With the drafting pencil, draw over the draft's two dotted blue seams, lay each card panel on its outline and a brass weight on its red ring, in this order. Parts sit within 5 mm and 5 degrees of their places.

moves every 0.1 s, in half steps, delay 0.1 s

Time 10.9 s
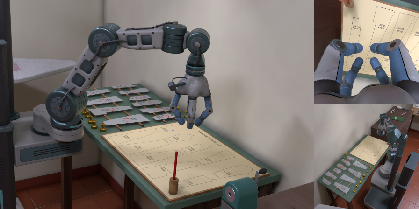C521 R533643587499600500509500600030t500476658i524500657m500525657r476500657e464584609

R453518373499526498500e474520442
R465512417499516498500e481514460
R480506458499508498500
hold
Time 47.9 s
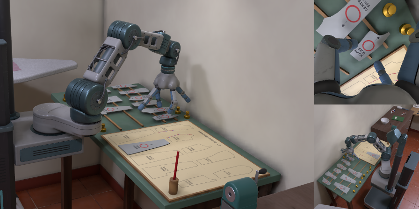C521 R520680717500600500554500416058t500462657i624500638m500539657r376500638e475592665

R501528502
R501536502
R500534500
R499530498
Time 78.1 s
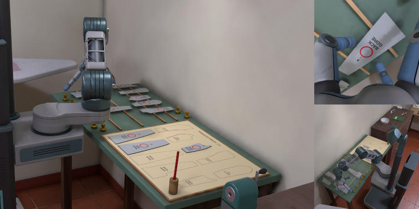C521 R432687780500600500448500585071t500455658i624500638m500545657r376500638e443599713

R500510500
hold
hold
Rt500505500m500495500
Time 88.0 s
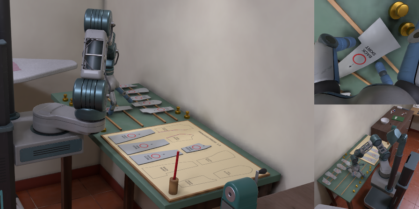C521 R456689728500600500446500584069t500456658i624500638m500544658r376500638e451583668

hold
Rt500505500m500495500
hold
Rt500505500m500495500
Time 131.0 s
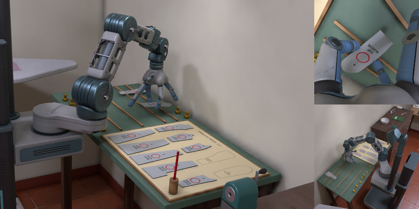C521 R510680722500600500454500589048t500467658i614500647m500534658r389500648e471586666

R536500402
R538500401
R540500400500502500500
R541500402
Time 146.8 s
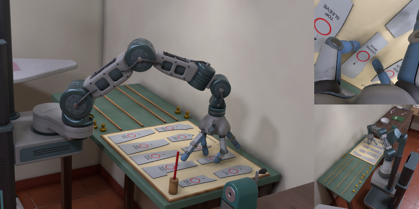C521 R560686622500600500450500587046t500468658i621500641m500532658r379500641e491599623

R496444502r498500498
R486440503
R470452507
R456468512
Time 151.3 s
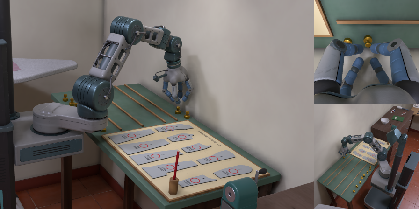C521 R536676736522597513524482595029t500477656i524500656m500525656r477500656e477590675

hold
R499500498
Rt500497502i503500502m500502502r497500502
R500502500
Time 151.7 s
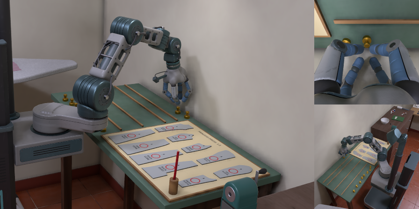C521 R536677736523597513524482595025t500478656i522500656m500522656r478500656e477591676

R500512500m500502501
R499524498t500499500i501500500
R499534498
R499536498501500502500t500501500i499500500m500499500r501500500
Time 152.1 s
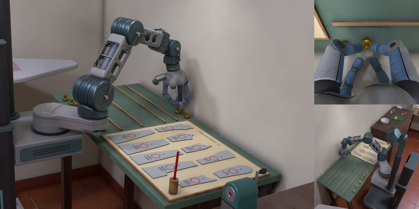C521 R536680736523597513524482595030t500475658i524500658m500525657r476500658e477591676

R500530500t500505498i494500498m500495498r505500498
R500520500t500503500i497500500m500497500r503500500
R500510500t500503498i495500498m500495498r505500498
Rt500500501i500500501m500500501r500500501
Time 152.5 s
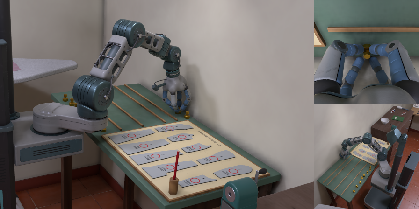C521 R536686736522597513524482595024t500479657i521500657m500521657r479500657e479593677

Rt500502499i496500499m500497499r504500499
Rt500502501i498500501m500498501r502500501
Rt500504501i497500501m500497501r504500501
Rt500503501i497500501m500497501r503500501
R500500500t500505500i496500500m500496500r504500500
Rt500506500i495500500m500495500r505500500
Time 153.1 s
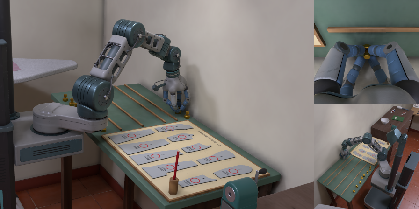C521 R536686736522597513524481595017t500482658i517500658m500518657r483500658e479593677

Rt500503500i500500499m500499500r501500500
Rt500503498i494500497m500494497r506500497
Rt500506496i489500494m500489494r511500494
R500498500t500508494i485500492m500485491r515500491
R500486500i486500493m500486493r514500493
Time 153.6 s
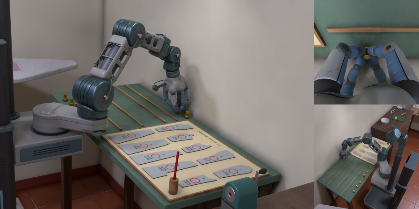C521 R536686736522597513524481595012t500485658i516500657m500516658r485500658e479593677

R500472496t500508496m500487493r513500493
R505464475
R509466448e492488455
R513476421
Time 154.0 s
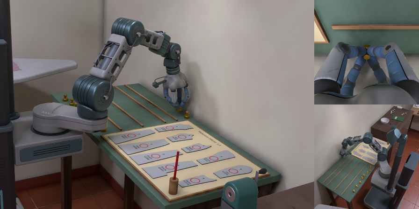C521 R536681734522597513524481595011t500485657i515500657m500516657r485500657e478591675

R516484401
R518492393
R517498391
R519500390
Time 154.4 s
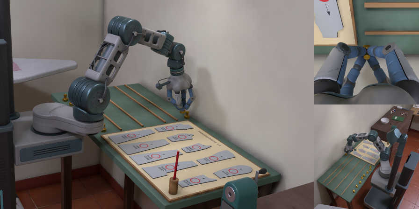C521 R539677714522597513524481595011t500485657i515500657m500516657r485500657e475587660

R519500390
R519500390
R522498391
R524498392
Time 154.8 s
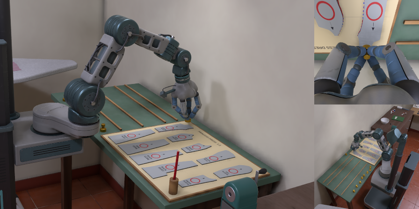C521 R543678690522597513524481595011t500485657i515500657m500516657r485500657e473585647

R527500393
R530500394
R533500395e508512451
R534500394
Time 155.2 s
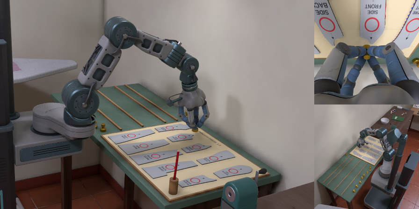C521 R549678667522597513524481595011t500485657i515500657m500516657r485500657e473584636

R537500395
R539498398
R542498399
R543500398
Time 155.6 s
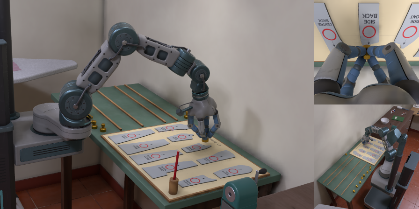C521 R557677644522597513524481595011t500485657i515500657m500516657r485500657e477587626

R547500401499500498500
R547500401
R546502403
R543504410e537548455
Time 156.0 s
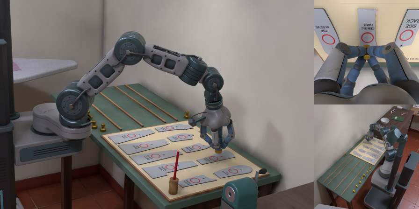C521 R567677622522597513524482595011t500485657i515500657m500516657r485500657e484593617

R538506419
R529512435
R522518457
R513522477
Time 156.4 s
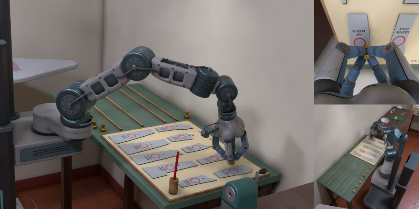C521 R575679605522597513524482595011t500485657i515500657m500516657r485500657e492603608

R504520491
R500512500
R499504503
hold
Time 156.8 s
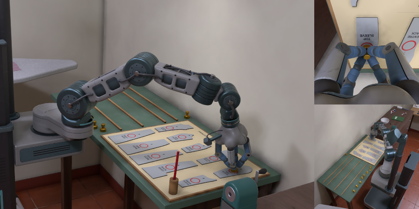C521 R577683602522597513524481595011t500486657i515500657m500516657r485500657e493606607

hold
Rt500504498i493500497m500493497r507500497
Rt500499500i501500500m500499500r501500500
Rt500498500i502500500m500502500r498500500
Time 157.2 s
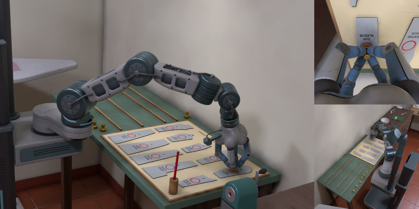C521 R576683602523597513524482595012t500485657i515500657m500516657r485500657e493606607

Rt500496500i504500500m500504500r496500500
Rr497500499
Rt500498500
Rt500499500
Rt500499500r499500500
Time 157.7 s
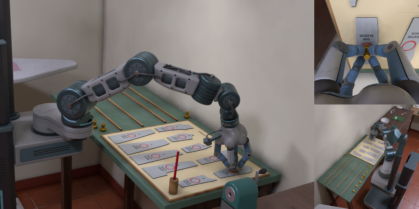C521 R576683602523597513524482595020t500481657i519500657m500520657r481500657e493606607

R500492500t500495500i505500500m500504500r495500500
R500478500
R494470506t500496500m500504500
R483472511
R463480524
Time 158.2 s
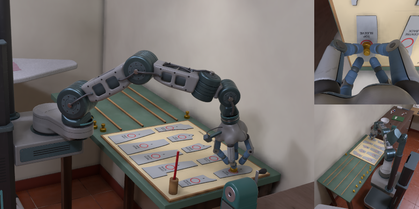C521 R576680602523597513524482595028t500476657i524500657m500523657r477500657e492604607

R439490539499498503500
R421496551497496504500
R412500556497494504500
R410500557497494506500
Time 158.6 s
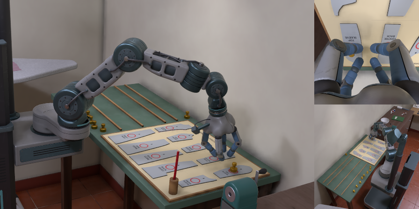C521 R564677610522597512523483596030t500476657i524500657m500525657r476500657e482594611

R410500557495494507500
R409500559495494507500
R406500558497492506500
R408500558497492506500
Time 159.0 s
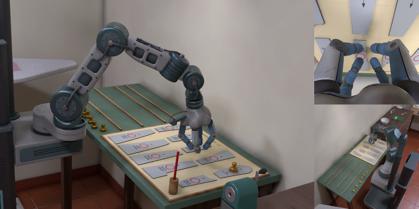C521 R545677622518598510520487597030t500476657i524500657m500525657r476500657e467584616

R410500557495494507500e439480512
R409500559496494509500
R408500558497492508500
R411500558497492508500
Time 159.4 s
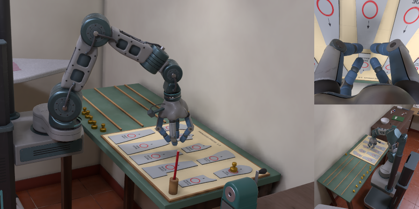C521 R524677634514599507515491598030t500476657i524500657m500525657r476500657e453579619

R411500558495492507500
R409500559497494506500
R409500559497494508500
R409500559497492508500
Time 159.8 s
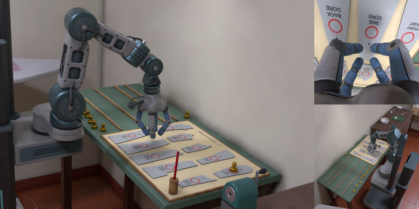C521 R505677647510599505510494599030t500476657i524500657m500525657r476500657e441576620

R411500558496492509500
R411500558497494508500
R409500559497494508500
R411498558497492508500e493502495
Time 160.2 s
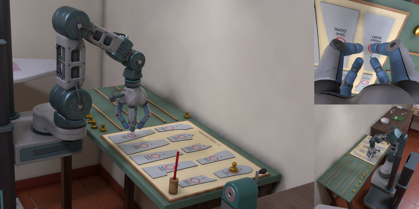C521 R485677659505600502506497600030t500476657i524500657m500525657r476500657e434575618

R413498557497494506500e498500501
R419500552498496505500
R433500544500496504500
R450500533
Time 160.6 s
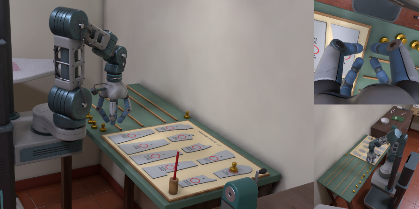C521 R466677671502600500501500600030t500476657i524500657m500525657r476500657e434575617

R465500523
R481500515
hold
hold
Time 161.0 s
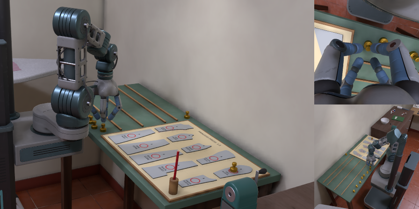C521 R458677676500600500501500600030t500476657i524500657m500525657r476500657e436575618

hold
R501512502
R499526503
R499536503
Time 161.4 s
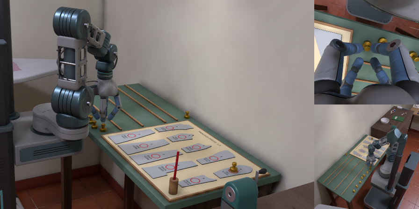C521 R458678676500600500500500600030t500476657i524500657m500525657r476500657e436575619

R500536500t500503500i497500500m500497500r503500500
R499530498t500502499i495500498m500495498r504500498
R500520500t500502500i497500500m500497500r502500500
Rt500502500i496500499m500496499r503500499
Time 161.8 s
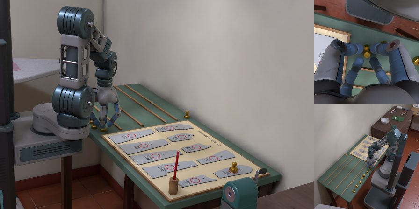C521 R458685677500600500500500600026t500478657i522500657m500523657r478500657e438575624

R500502500t500501501i500500501m500500501r500500501
Rt500502499i496500498m500496498r503500499
Rt500503501i497500501m500497501r502500502
Rt500504501r503500501
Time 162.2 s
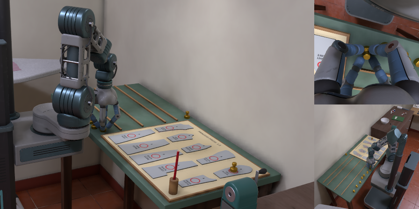C521 R458687677500600500500500600021t500480657i519500656m500519656r480500656e438575625

Rt500503501i498500501m500498501r503500501
Rt500505500i496500500m500496500r505500500
Rt500506500i495500500m500495500r505500500
Rt500501500i499500500m500498500r505500500
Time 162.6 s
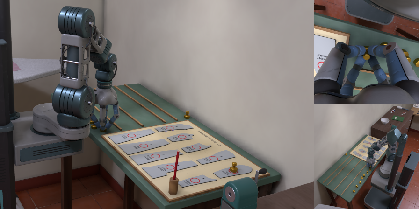C521 R458687677500600500500500600014t500484658i516500658m500516658r484500658e438575624

Rt500503497i495500497m500495497r505500497
Rt500507495i490500494m500490494r510500494
Rt500510495i486500492m500486492r513500492
hold
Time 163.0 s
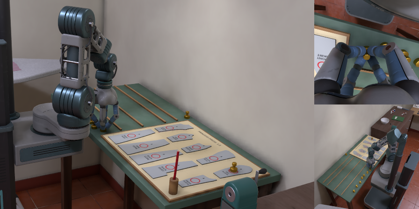C521 R458687677500600500500500600011t500485657i515500657m500515657r485500657e438575624

R500492500
R500478500t500508496
R509466491
R524464474
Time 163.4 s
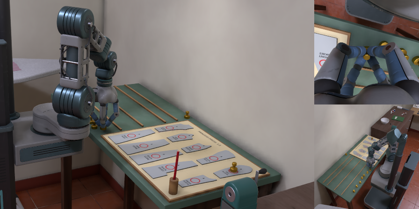C521 R458684676500600500500500600011t500485657i515500657m500515657r485500657e438575623

R543470453500502500500
R558478435500504500500
R568488423498506501500e468500490
R573496421498508501500e477500503
